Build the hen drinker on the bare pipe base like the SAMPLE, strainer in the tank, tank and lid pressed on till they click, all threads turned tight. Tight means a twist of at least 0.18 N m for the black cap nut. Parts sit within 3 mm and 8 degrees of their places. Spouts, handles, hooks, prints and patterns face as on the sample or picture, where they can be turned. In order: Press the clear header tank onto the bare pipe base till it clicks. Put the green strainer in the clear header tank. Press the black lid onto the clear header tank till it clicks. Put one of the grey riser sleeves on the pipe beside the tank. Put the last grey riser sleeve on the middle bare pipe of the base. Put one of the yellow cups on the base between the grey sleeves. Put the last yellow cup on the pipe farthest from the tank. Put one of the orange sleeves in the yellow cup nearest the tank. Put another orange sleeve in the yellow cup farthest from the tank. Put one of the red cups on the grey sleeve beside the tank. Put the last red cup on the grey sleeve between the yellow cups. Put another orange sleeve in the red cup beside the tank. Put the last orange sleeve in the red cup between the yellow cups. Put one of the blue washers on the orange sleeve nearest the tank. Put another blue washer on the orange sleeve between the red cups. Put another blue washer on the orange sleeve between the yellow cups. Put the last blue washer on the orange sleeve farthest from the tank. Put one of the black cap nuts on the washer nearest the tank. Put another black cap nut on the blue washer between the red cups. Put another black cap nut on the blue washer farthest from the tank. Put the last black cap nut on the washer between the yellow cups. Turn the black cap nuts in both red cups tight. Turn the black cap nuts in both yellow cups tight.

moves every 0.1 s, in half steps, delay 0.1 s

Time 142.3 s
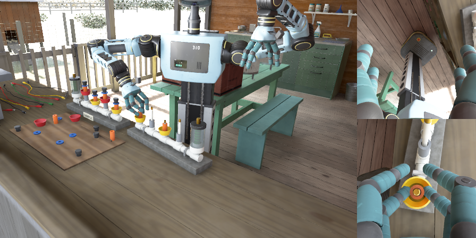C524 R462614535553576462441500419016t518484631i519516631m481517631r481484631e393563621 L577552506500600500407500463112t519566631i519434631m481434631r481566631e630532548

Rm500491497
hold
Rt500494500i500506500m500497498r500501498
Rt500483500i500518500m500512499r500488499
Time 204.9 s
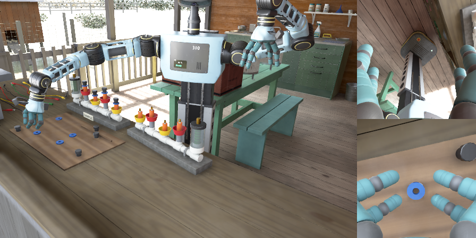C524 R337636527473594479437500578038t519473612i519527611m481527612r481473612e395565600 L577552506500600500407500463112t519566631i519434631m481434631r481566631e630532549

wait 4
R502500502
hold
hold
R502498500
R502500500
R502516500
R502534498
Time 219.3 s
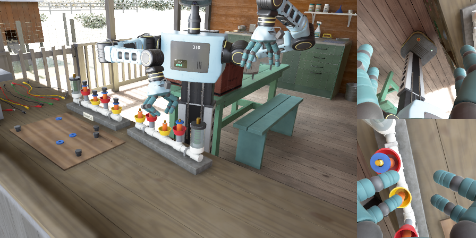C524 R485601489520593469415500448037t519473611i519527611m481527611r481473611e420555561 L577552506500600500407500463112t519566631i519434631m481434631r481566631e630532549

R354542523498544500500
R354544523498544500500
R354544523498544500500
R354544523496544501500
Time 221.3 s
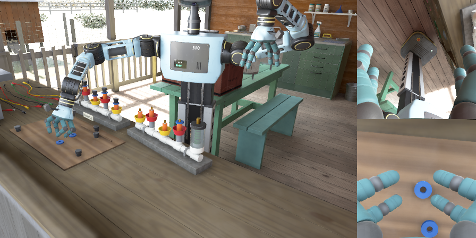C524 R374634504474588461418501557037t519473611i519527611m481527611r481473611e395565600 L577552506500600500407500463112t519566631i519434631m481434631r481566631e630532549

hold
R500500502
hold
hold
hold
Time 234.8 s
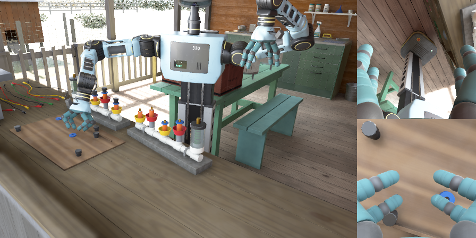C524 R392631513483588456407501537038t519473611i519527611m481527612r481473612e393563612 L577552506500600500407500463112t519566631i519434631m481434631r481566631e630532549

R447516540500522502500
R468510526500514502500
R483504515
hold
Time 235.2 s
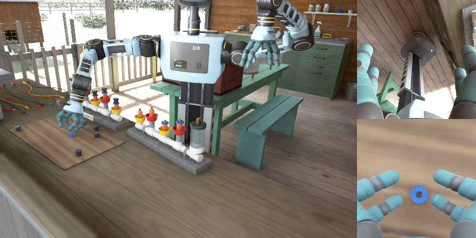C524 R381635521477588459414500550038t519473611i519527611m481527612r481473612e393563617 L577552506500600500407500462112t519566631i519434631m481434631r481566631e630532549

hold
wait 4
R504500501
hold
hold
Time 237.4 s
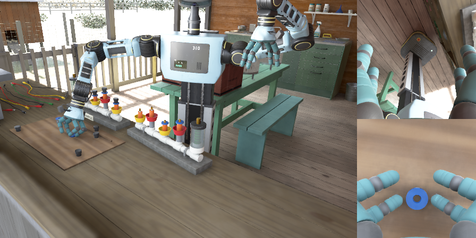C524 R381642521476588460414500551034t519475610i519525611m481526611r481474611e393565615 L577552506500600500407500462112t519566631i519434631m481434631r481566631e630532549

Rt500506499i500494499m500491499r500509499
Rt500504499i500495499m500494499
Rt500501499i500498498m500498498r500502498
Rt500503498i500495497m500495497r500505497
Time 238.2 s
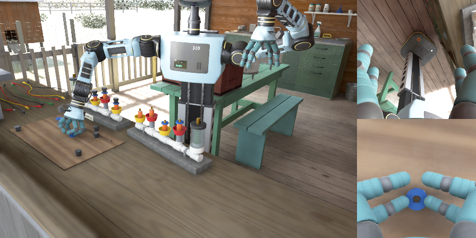C524 R381642521476588460414500551010t519486607i519513607m481518609r481482609e393565615 L577552506500600500407500463112t519566631i519434631m481434631r481566631e630532549

R500492502t500501500
R500486500t500497503i500504504m500497500r500503500
R502476500r500504500
R502468500i500504503m500496500
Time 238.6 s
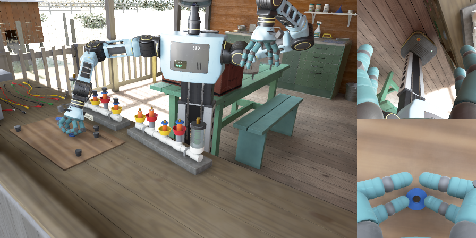C524 R381641521476588460414500551007t519488607i519511606m481517609r481482609e393564615 L577552506500600500407500463112t519566631i519434631m481434631r481566631e630532549

R502464502r500504499
R502466502m500495498r500505498
R502476502
Rm500494497
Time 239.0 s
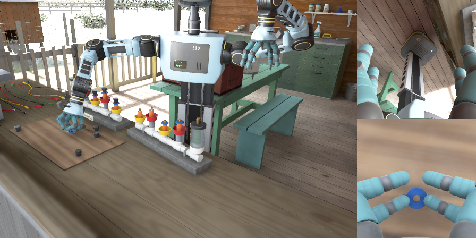C524 R381637521476588459414500551013t519485609i519515609m481517611r481483611e393563616 L577552506500600500407500463112t519566631i519434631m481434631r481566631e630532549

Rr500506497
Rm500493496r500506496
Rr500507496
R500498502r500507495
R502496502m500492495r500508495
R512492500500498500500
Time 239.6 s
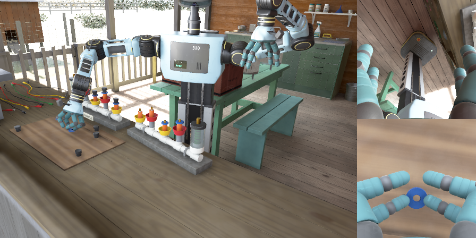C524 R381635521476588459414500551013t519485609i519515609m481517611r481483611e393563617 L577552506500600500407500463112t519566631i519434631m481434631r481566631e630532549

R529486496500496500500r500508494
R555474493500492500500m500491494r500509494
R578464488500488500500
R601454484500484500500m500490493r500509493e499488485
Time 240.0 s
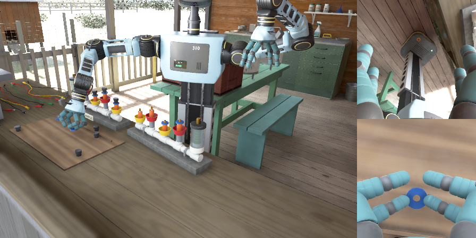C524 R386633520477588459413500549013t519485609i519515609m481517611r481483611e393563617 L577552506500600500407500462112t519566631i519434631m481434631r481566631e630532549

R616448481500480500500r500510493
R625442481500478500500
R628442482500478498500m500489492r500511492
R628440482500478498500
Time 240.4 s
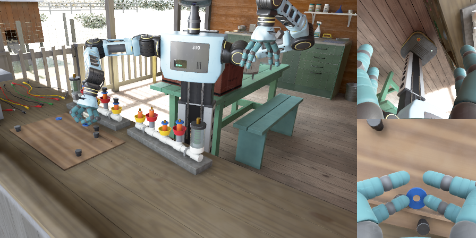C524 R402626518480588457409500541013t519485609i519515609m481517611r481483610e393561614 L577552506500600500407500462112t519566631i519434631m481434631r481566631e630532549

R631440480500478498500
R631442480500478500500m500488491r500512492
R631442480500480500500r500512491
R630440482500480500500m500488490e517488420
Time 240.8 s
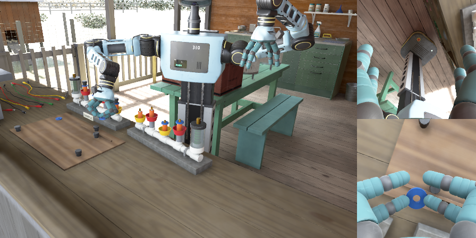C524 R422616515486588455405500530013t519485609i519515609m481517611r481483610e393561607 L577552506500600500407500462112t519566631i519434631m481434631r481566631e630532549

R630440482500478498500m500487490r500513491e521486417
R628440482500478500500r500513490e524480415
R628442482500478500500m500487490
R630444482500478500500m500486489r500514490
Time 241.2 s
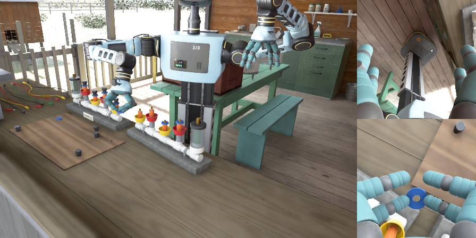C524 R446606511491588454402500518013t519485609i519515609m481517610r481483610e398558590 L577552506500600500407500463112t519566631i519434631m481434631r481566631e630532549

R630448482500478498500r500514489
R620458484500480498500
R601470486498484498500m500485489r500515489
R573488493498488500500m500485488r500515488
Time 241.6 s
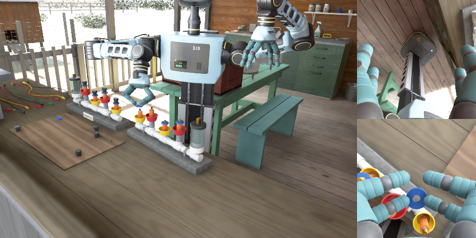C524 R466598508497588453400500507013t519485609i519515609m481517610r481483610e405555576 L577552506500600500407500463112t519566631i519434631m481434631r481566631e630532549

R548502496498492500500
Rm500484488r500516488
R510506502m500484487r500516487
hold
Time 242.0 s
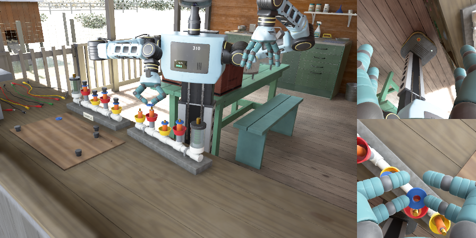C524 R474598507498588453400499502013t519485609i519515609m481517610r481483610e408555572 L577552506500600500407500463112t519566631i519434631m481434631r481566631e630532549

Rr500517487
Rm500483486r500517486
hold
Rr500518486
Rm500482485r500518485
hold
R497500504
Rm500481484r500519484
hold
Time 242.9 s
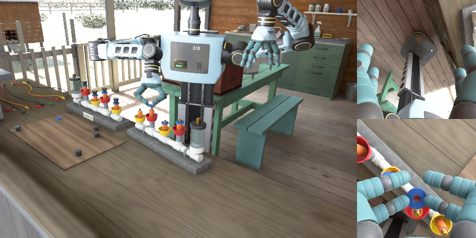C524 R474598507499588453400500502013t519485609i519515609m481517610r481483610e408556572 L577552506500600500407500463112t519566631i519434631m481434631r481566631e630532549

hold
R499500514m500480483r500520483
R499500526
R500502539m500480482
R499504545r500520482
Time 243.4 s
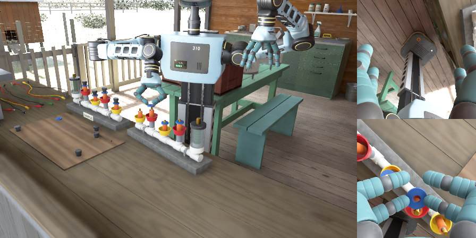C524 R474598509499588452400500502013t519485609i519515609m481517610r481483610e407556574 L577552506500600500407500463112t519566631i519434631m481434631r481566631e630532549

R500508541m500479482r500521482
R499510533502500498500m500479481r500521481
R500514520
R500516510
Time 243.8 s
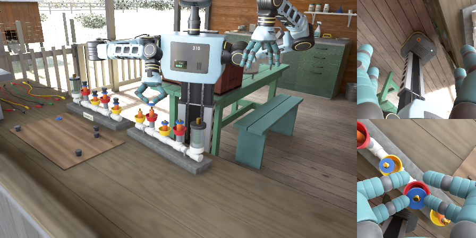C524 R474600515499588453400500502013t519485609i519515609m481517610r481483610e406557576 L577552506500600500407500463112t519566631i519434631m481434631r481566631e630532549

R499520504m500478480r500522480
R500520502
R500520502
R499520504m500478479r500522479
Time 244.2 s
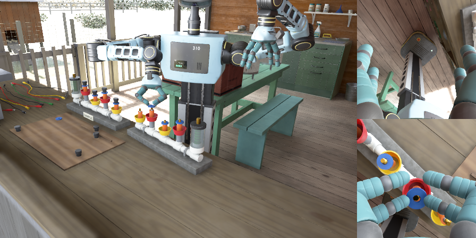C524 R474603515499588453400500502013t519485609i519515609m481517610r481483610e406558576 L577552506500600500407500463112t519566631i519434631m481434631r481566631e630532549

R499516504
R499510504m500477478r500523478
hold
R500502502
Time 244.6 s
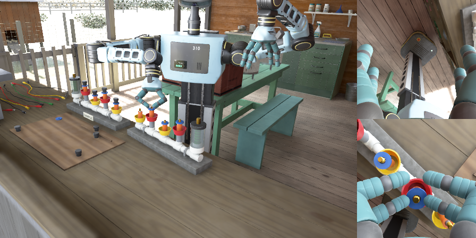C524 R474605515500588453400500502013t519485609i519515609m481517610r481483610e406559576 L577552506500600500407500463112t519566631i519434631m481434631r481566631e630532549

Rm500477477r500523477
Rm500476477
Rr500524477
hold
Rt500494500i500506500m500481479r500519479
Rt500488502i500512502m500485484r500515484
Rm500487485r500513485
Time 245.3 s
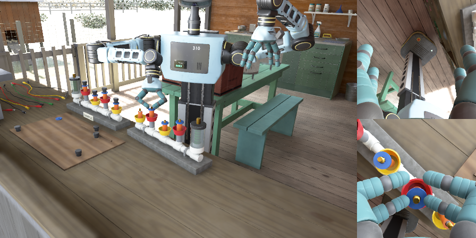C524 R474606515499588453400500502015t519484609i519516609m481517610r481483610e406559576 L577552506500600500407500463112t519566631i519434631m481434631r481566631e630532549

Ri500508502m500488488r500512488
Rm500489490r500511490
Rm500491492r500509492
Rm500492493r500508493
Rm500493494r500507494
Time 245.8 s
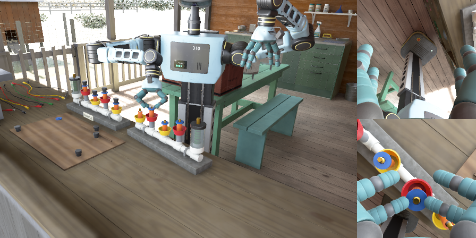C524 R474606515500588453400500502037t519473611i519527611m481518607r481482607e406559576 L577552506500600500407500463112t519566631i519434631m481434631r481566631e630532549

Rm500495496r500505496
Rm500497498r500504497
Rm500498499r500502499
Rm500500501r500501500
Rm500502502r500499501
Rm500503502r500497502
Rm500506503r500493504
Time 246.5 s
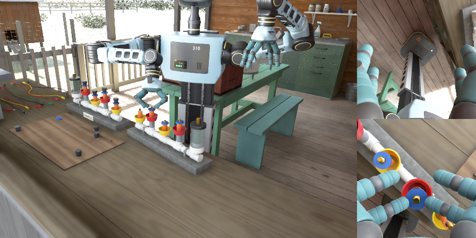C524 R474606515500588453400500502037t519473611i519527611m481518607r481482607e406559576 L577552506500600500407500463112t519566631i519434631m481434631r481566631e630532549

Rm500508503r500492504
Rm500507503r500493503
hold
R497496504
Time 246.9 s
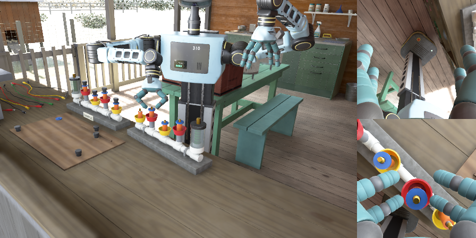C524 R474606515499588453400500502037t519473611i519527611m481526611r481474611e406559576 L577552506500600500407500463112t519566631i519434631m481434631r481566631e630532549

R495486503
R489472504500502500500
R466460507500510500500
R437456509500518500500
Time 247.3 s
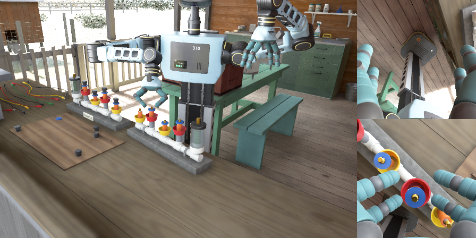C524 R472602516499588453400500503037t519473611i519527611m481527611r481473611e405558577 L577552506500600500407500463112t519566631i519434631m481434631r481566631e630532549

R403472514500530500500
R377492519500538502500e457490579
R364514525500544502500
R357528527500546502500
